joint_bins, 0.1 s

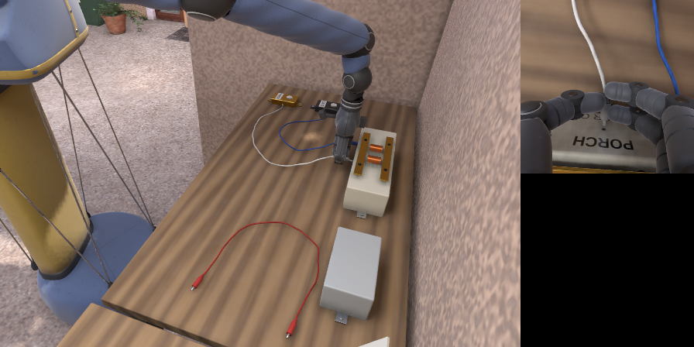R joints 86 11 -118 49 -66 16 58, 980 -124 38, -3 1 -100, 27 96 0, 0, tips 0 -13 159, 15 6 160, -15 11 162. Torso joints 816. Camera 748 -1028 707, -1 77 -63, 100 2 1

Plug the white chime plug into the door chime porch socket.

128 127 128 126 128 129 127 0 128 128 128 128 128 128 128 128 128 128
